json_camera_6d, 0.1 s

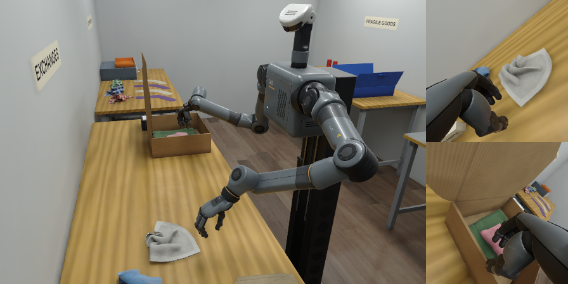R -158 -97 1829, -2 91 41, -66 -32 68, 33, tips 17 22 123, 26 72 124, 6 72 125, -15 72 121. L -7 298 1131, -1 91 41, 96 -10 25, 33, tips 17 -24 123, 26 -73 124, 6 -73 124, -15 -73 121. Base. Camera 860, 1 -91 -41
{"right": {"position": [-0.158, -0.097, 1.829], "rotation": [-0.747, 0.254, -0.614, -0.664, -0.319, 0.676], "gripper": 0.033, "thumb": [0.017, 0.022, 0.123], "index": [0.026, 0.072, 0.124], "middle": [0.006, 0.072, 0.125], "ring": [-0.015, 0.072, 0.121]}, "left": {"position": [-0.007, 0.298, 1.131], "rotation": [-0.271, -0.396, 0.877, 0.962, -0.100, 0.253], "gripper": 0.033, "thumb": [0.017, -0.024, 0.123], "index": [0.026, -0.073, 0.124], "middle": [0.006, -0.073, 0.124], "ring": [-0.015, -0.073, 0.121]}, "base": [0.000, 0.000, 0.000]}

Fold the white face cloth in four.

{"right": {"position": [-0.156, -0.081, 1.792], "rotation": [-0.667, 0.282, -0.690, -0.745, -0.282, 0.605], "gripper": 0.033, "thumb": [0.017, 0.022, 0.123], "index": [0.025, 0.072, 0.124], "middle": [0.006, 0.072, 0.125], "ring": [-0.014, 0.072, 0.121]}, "left": {"position": [-0.012, 0.297, 1.132], "rotation": [-0.280, -0.395, 0.875, 0.960, -0.104, 0.260], "gripper": 0.030, "thumb": [0.017, -0.027, 0.123], "index": [0.026, -0.071, 0.124], "middle": [0.006, -0.072, 0.124], "ring": [-0.015, -0.073, 0.121]}, "base": [0.000, 0.000, -0.001]}
